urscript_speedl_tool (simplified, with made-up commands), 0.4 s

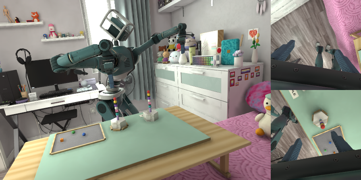R -148 167 878, 0 100 0, 13 0 -99, 80. L 413 62 1468, 0 100 0, -35 0 -94, 110. Base. Camera 1197, -3 24 97, 99 11 0

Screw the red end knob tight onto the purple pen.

halt
